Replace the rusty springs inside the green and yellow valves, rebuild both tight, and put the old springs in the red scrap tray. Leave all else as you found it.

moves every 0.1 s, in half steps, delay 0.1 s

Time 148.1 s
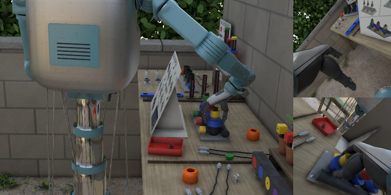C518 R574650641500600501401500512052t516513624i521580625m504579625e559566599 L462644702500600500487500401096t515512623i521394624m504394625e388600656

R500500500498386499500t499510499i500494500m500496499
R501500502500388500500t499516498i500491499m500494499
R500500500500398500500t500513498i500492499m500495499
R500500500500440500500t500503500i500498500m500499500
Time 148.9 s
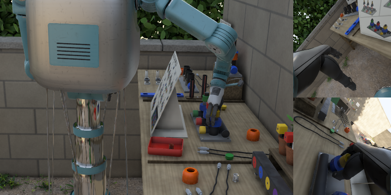C518 R574650641500600500454500411055t516512624i521582625m504581626e568561611 L462644702500600500487500401096t515512623i521394624m504394625e388600656

R500500500500590500500t500496500i500504500m500504500
R500500500500608500500i500502500m500504500
R500500500500612500500
R500500500500612500500t500499500
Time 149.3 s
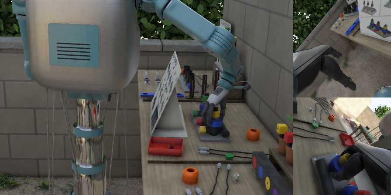C518 R574650641500600500414500449063t515508624i521586625m504585626e565563607 L462644702500600500487500401096t515512623i521394624m504394625e388600656

R500500500500612500500t500501500
R499500498500610500500t500501500
R499502498500610500500
R500502500499612498500
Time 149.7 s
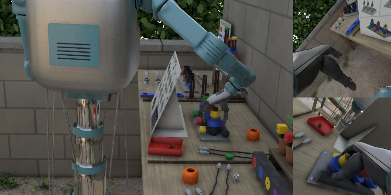C518 R574650641499600500402500520064t515507624i521586625m504586626e556567595 L462644702500600500487500401096t515512623i521394624m504394625e388600656

R500500500499612498500
R500500500502610499500
R498500501502610499500t500504500i500497500m501496500
R498500501500612500500t500505500i500495500m500495500
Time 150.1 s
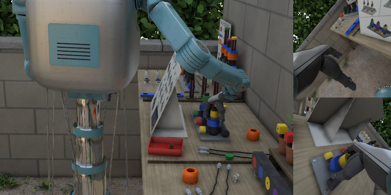C518 R574650641500600500458500591063t515508624i521586625m504586626e538570581 L462644702500600500487500401096t515512623i521394624m504394625e388600656

R498500501500602500500t500505500i500495500m500495500
R499498502502560499500t500505500i500499500m500495500
R499500502502510499500t500510500i500494500m500497499
R501502502500452500500t502528495i499482498m500491498
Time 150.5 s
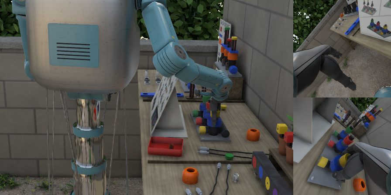C518 R574650641500600500524500597055t515512624i521582625m504581626e521572575 L462644702500600500487500401096t515512623i521394624m504394625e388600656

R500502500498408501500t504544487i499471494m500486496
R501500502500390500500t504545485i499471493m501485496
R499500502501386502500t504542486i499470493m501484496
R499500502501386502500t503535490i499475495m501486497
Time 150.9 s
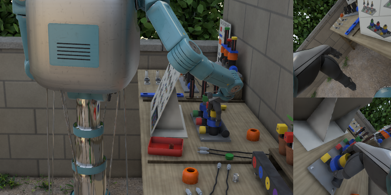C518 R574650641500600500470500595050t516515624i521581625m503580625e536569579 L462644702500600500487500401096t515512623i521394624m504394625e388600656

R499500502500386500500t502528494i500480497m501489498
R499500502500388500500t501520497i500486498m501493499
R498500501498388501500t499515498i500490499m501495499
R498500501498386501500t499512498i499492499m500496499
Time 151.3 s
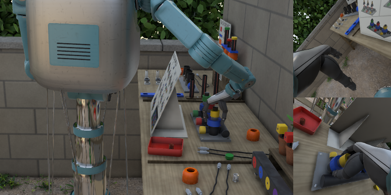C518 R574650641500600501409500542051t516514625i521580626m504579625e554567592 L462644702500600500487500401096t515512623i521394624m504394625e388600656

R500500500498386501500t499509499i499495500m500497500
R500500500500386500500t499508500i500496500m500498500
R500500500500386500500t499513499i500492499m501496499
R500500500500388500500t499520497i500487498m501493498
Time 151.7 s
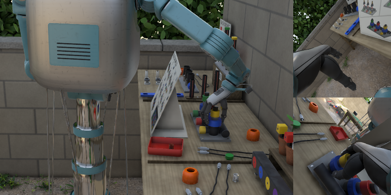C518 R574649641500600500408500461053t516513624i521581626m504580626e564563605 L462644702500600500487500401096t515512623i521394624m504394625e388600656

R500500500500400500500t500517498i500490499m500495499
R500500500500440500500t500504500i500498500m500499500
Rt501499500i500501500m500501500
Rt501498500i500502500m500502500
